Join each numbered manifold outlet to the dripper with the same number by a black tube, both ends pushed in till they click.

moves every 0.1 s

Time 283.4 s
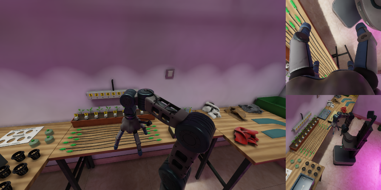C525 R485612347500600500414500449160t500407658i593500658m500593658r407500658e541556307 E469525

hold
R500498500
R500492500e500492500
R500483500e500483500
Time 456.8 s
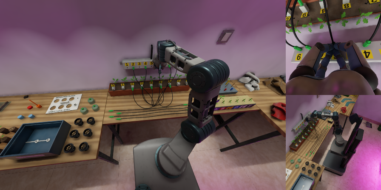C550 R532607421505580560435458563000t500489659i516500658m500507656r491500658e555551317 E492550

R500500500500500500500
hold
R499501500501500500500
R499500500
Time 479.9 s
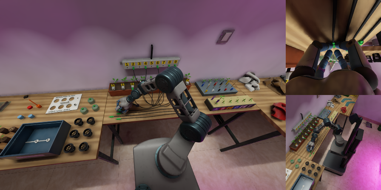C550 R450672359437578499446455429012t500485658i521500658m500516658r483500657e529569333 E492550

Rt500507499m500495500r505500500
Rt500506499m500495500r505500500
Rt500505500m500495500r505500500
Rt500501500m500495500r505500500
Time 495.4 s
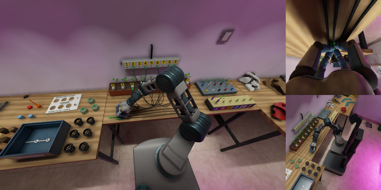C550 R451672347439578486462456419002t500492655i519500658m500513658r485500658e530568332 E492550

Rt500500503i494500500m500495500r506500500
Rt500502502i493500499m500495500r507500499
Rt500503501i492500499m500494500r508500499
Ri491500498r508500498
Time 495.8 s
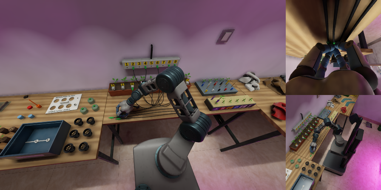C550 R451672347439578486462455419000t500492658i518500660m500510659r487500660e530568332 E492550

Ri490500498
Ri489500497
hold
Ri488500497
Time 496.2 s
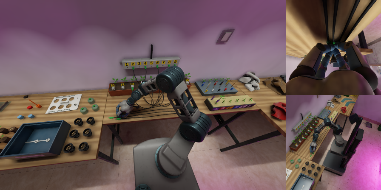C550 R451671347439578486463455419000t500492659i518500661m500509659r487500661e530568332 E492550

Rt500507496i486500493m500489494r514500493
Rt500515491i473500484m500477485r527500484
Rt500522486i463500476m500468477r536500475
Rt500526482i458500470m500463471r541500469
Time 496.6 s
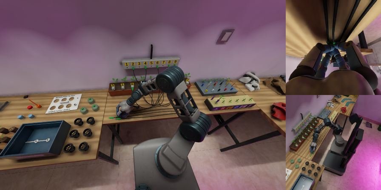C550 R451672347439578486462455419000t500492658i517500660m500506658r489500660e530568332 E492550

Rm500464472
R498508498
Rt500525483
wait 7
R499501500500500500500
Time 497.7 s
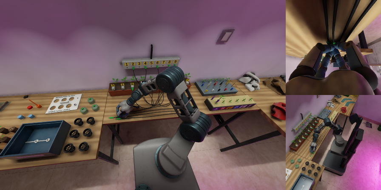C550 R451671347439578486462455419000t500493658i517500660m500506658r489500660e530568332 E492550

hold
R499501500
hold
hold
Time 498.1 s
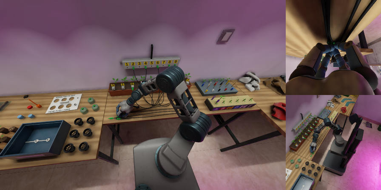C550 R452671347439578486462455419000t500493658i517500660m500506658r489500660e530568332 E492550

R500500500
Rt500524483
Rt500523483m500465472r539500469
Rm500466472r538500470
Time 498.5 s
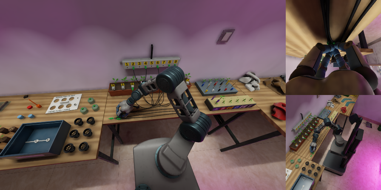C550 R452671347439578486462455419000t500493657i517500660m500506658r489500660e530568332 E492550

Rt500522483i459500471m500467472r537500470
Rt500514488i467500478m500476480r527500478
Rt500496497i488500491m500499494r505500492
Rt500482501i504500497m500517500r487500498
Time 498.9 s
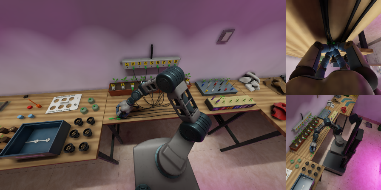C550 R452671347439578486462455419000t500491655i517500659m500507655r487500657e530568332 E492550

Rt500479502i508500498m500520501r484500500
Rt500481503i509500499
Rt500485503i506500500r492500501
Rt500489503i502500500m500503500r498500500
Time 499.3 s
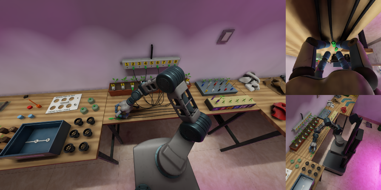C550 R452671347439578486462456419035t500471657i524500657m500526657r473500658e530567332 E492550

Rt500494503m500500501r501500500
Rt500503501
Rt500505500
Rt500506500m500499500r501500500
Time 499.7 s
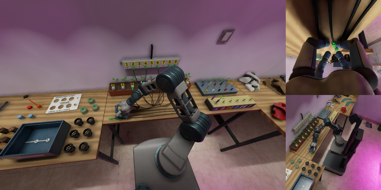C550 R452671347439578486462455419033t500473658i524500657m500525658r474500658e530568332 E492550

Rr501500500
Rt500502500r501500500
Rm500499500
Rr501500500
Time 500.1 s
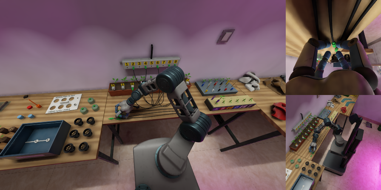C550 R452671347439578486462455419030t500476658i524500657m500525658r475500658e530568332 E492550

Rm500499500
hold
hold
hold
hold
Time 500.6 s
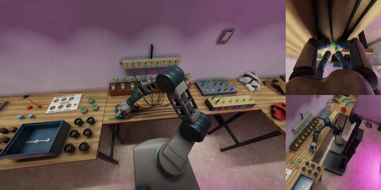C550 R452671347439578486462455419029t500476658i524500657m500524658r476500658e530568332 E492550

R500497499
R499492498499499499500
R499485498
R499479499
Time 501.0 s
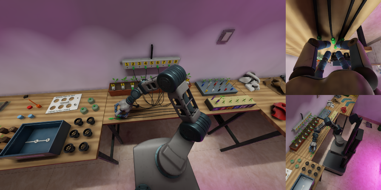C550 R451667346439578485463455419029t500476658i524500657m500524657r476500658e531566331 E492550

R500479499500499500500
R499484499
R499492499
hold
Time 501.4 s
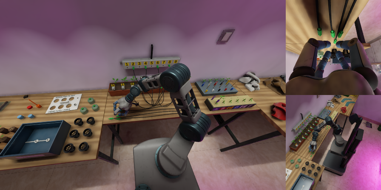C550 R451661346440578484463455419029t500476658i524500657m500524657r476500658e533562328 E492550

hold
R500500500
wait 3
R500498508501504500500
R500497516501508500500
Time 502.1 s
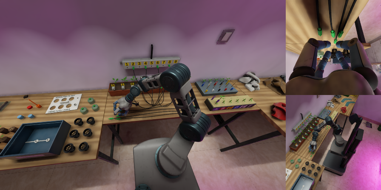C550 R451661347439578486462455419029t500476658i524500657m500524658r476500658e533562328 E492550

R500496520500510500500
R500496522500511501500
R500496519501510501500
R501497514501508500500
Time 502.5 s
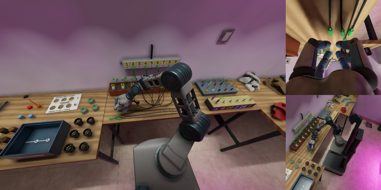C550 R451659356437578495450455426029t500476658i524500657m500524657r476500658e534562328 E492550

R500498507
hold
hold
hold
hold
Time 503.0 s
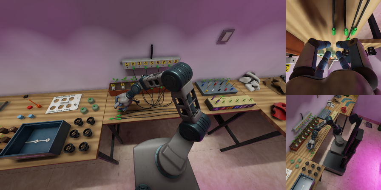C550 R451659358437578498448456427029t500476658i524500657m500524657r476500658e535561328 E492550

R500509499500501500500
R501518498
R501522497
R501521497
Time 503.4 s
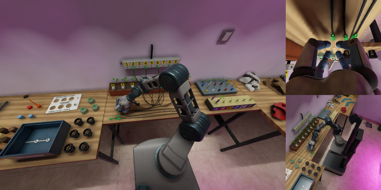C550 R451666357437578498447456428029t500476658i524500657m500524657r476500658e532564330 E492550

R500517498500501500500
R500513499
R501510500
R501507500
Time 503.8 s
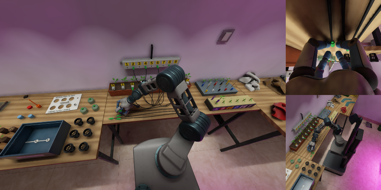C550 R451671356437578499446456428029t500476658i524500657m500524657r476500658e530566332 E492550

R500504500
hold
hold
Rt500506500i496500501m500495500r505500500
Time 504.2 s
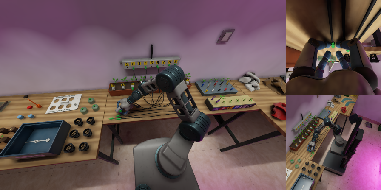C550 R451672356437578499446456428029t500476658i524500657m500524658r476500658e530567332 E492550

hold
Rt500506499i496500500m500495500r505500500
Rt500506500i494500500m500495500r505500500
Rt500506500i494500500m500495500r505500500
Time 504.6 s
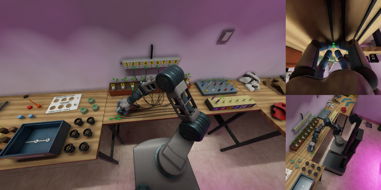C550 R451672356437578499446456428015t500483658i520500658m500518658r482500658e530567332 E492550

Ri494500500m500495500r505500500
Rt500507499i493500499m500495500r505500500
Rt500508499i491500499m500495500r505500500
Ri491500498m500495500r505500500
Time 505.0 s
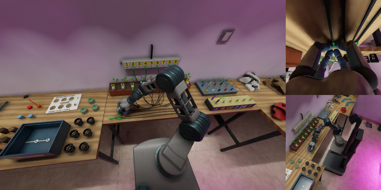C550 R451672356437578499446456428006t500487660i518500660m500512658r487500658e530567332 E492550

Rt500508499i489500498m500495500r506500500
Rt500507498i488500497m500494500r506500500
Rt500510495i486500493m500493496r508500496
Rt500519489i472500484m500479487r521500487
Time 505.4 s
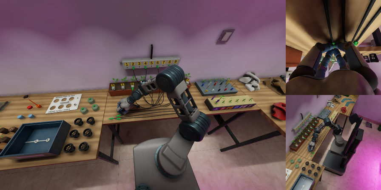C550 R451672356437578499446456428003t500488660i517500661m500510659r489500659e530567332 E492550

Rt500527483i461500473m500468476r532500476
Rt500529480i457500469m500466473r535500472
Ri459500470m500467474
Ri459500470
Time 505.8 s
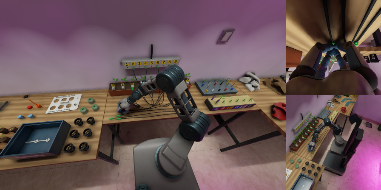C550 R451672356437578499446456428000t500489660i516500660m500508657r491500658e530567332 E492550

R500501500t500529481m500468475r534500474
hold
hold
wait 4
R500489500
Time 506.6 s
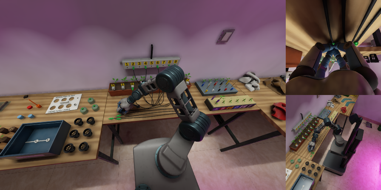C550 R452672356437578499446456428000t500489660i516500660m500508657r491500658e530567332 E492550

R500476500
R501463500
R504456502500503500500
R512455505500509500500
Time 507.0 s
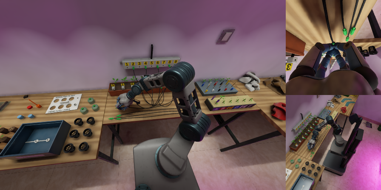C550 R453655357437578501444456430000t500489660i516500660m500508657r491500658e536560326 E492550

R521459507499514500500
R527467509499517500500
R528474510500518499500
R528477510500519499500
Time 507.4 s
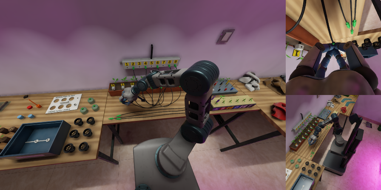C550 R464642361440578517428456447000t500489660i516500660m500508657r491500658e548551314 E492550

R527477510500520499500
R527478511500520500500
R528478511500519500500
R528479512499519499500
